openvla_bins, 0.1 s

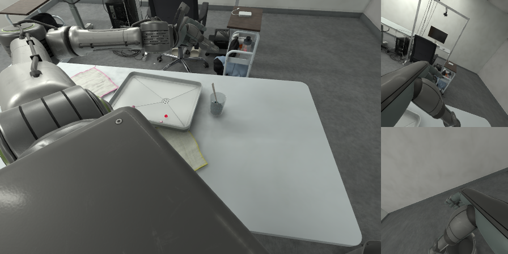R 776 463 360, 24 -39 89, 95 26 -15, 114, tips 18 -13 147, 25 124 148, 5 125 149, -15 125 145, -33 123 122. L 66 -322 698, 83 11 54, 26 79 -56, 83, tips 18 13 147, 18 -124 147, 7 -51 90, -12 -48 79, -26 -47 74. Camera 1376, 0 -61 -79

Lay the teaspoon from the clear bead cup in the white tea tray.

128 128 128 128 128 128 255 128 128 128 128 128 128 128 128 128 128 128 128 128 128 128 127 129 129 126 127 128 185 128 128 128 127 131 129 128 128 128 128 128 128 128 128 128
